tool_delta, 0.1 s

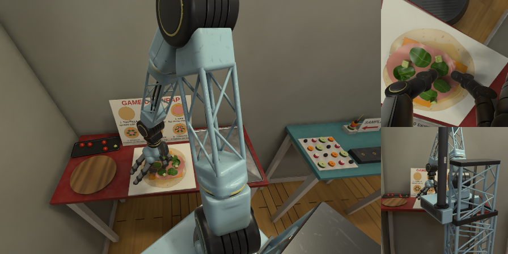R -157 766 478, 0 100 -7, -87 -3 -50, 25, tips 0 -25 176, 30 124 158, 0 23 178, -30 124 157. Base. Camera 840, 0 71 71, 100 0 0

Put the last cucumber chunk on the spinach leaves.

R464525498500499518501t500500500i500501499m500500500 B500500500
